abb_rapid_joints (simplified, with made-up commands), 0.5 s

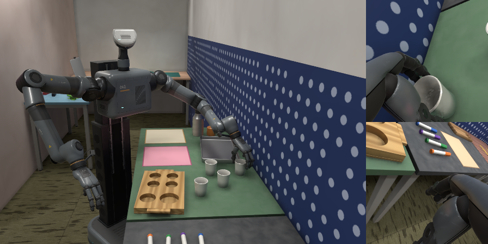R joints -34 110 -20 112 -22 -8 124, 418 -440 56, 0 0 -100, 100 0 0, 96, tips 17 -13 122, 29 106 123, 6 107 125, -18 107 121. L joints 35 52 -46 88 38 -53 42, 672 280 61, -1 0 -100, -100 2 1, 72, tips 17 -3 123, 28 -91 124, 6 -92 125, -13 -40 67. Torso joints 666. Base. Camera 1403 -943 736, -65 69 -31, 72 69 2
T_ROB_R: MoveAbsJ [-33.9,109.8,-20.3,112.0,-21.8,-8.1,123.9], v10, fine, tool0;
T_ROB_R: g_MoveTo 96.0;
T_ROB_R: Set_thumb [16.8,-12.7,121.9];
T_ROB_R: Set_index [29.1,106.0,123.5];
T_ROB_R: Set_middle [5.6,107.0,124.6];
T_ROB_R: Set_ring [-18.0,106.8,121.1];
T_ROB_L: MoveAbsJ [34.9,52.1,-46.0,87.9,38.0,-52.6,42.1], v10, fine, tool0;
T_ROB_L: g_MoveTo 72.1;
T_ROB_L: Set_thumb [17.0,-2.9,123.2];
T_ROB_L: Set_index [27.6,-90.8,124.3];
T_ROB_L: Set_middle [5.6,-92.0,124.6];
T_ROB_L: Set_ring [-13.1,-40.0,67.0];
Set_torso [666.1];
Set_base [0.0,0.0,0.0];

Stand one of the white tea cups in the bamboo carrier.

T_ROB_R: MoveAbsJ [-34.0,109.8,-20.3,112.0,-21.9,-8.1,124.1], v10, fine, tool0;
T_ROB_L: MoveAbsJ [34.5,51.3,-46.4,86.7,37.2,-51.6,42.2], v20, fine, tool0;
T_ROB_L: g_MoveTo 51.0;
T_ROB_L: Set_thumb [17.0,-13.9,123.2];
T_ROB_L: Set_index [26.0,-78.2,124.3];
T_ROB_L: Set_middle [5.6,-82.4,124.6];
T_ROB_L: Set_ring [-13.1,-39.9,67.2];
Set_base [-0.2,0.0,0.0];
